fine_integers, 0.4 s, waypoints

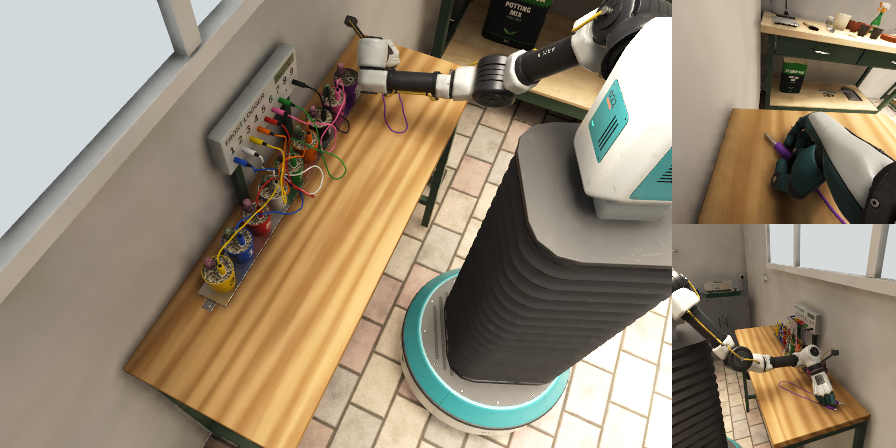R 429 -587 0, 30 -33 -89, -72 -69 1, 11, tips 18 29 106, 17 66 108, 6 43 74, -10 40 66, -21 39 59. Base. Camera 469 579 1064, 3 -51 -86, -100 -5 -1
42946,-58663,-37,26554,-11281,6220,1060,1765,2877,10620,1747,6554,10758,597,4321,7423,-994,3988,6578,-2113,3938,5901,0,0,0

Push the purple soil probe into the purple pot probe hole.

42875,-58603,-661,26624,-11286,6360,293,1765,3357,10625,1846,5838,10773,574,4349,7386,-986,3995,6605,-2128,3958,5872,-7,-19,-2
